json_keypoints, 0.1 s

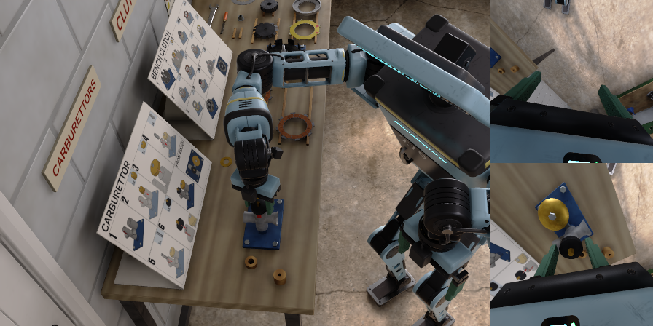R 522 -166 130, 0 0 -100, -49 87 0, 52. L 415 271 334, 0 0 -100, 0 100 0, 110. Base. Camera 877 548 1286, -27 -57 -77, -83 54 -11
{"right": {"points": [522.1, -165.6, 249.8, 539.3, -197.5, 129.9, 504.4, -134.8, 129.7]}, "left": {"points": [414.6, 271.1, 454.4, 414.7, 336.1, 334.4, 414.7, 206.1, 334.4]}, "base": [0.0, 0.0, 0.000]}

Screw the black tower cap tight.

{"right": {"points": [521.9, -165.5, 248.8, 547.9, -190.8, 128.9, 495.7, -141.5, 128.7]}, "left": {"points": [414.6, 271.1, 454.2, 414.6, 336.2, 334.2, 414.6, 206.2, 334.2]}}
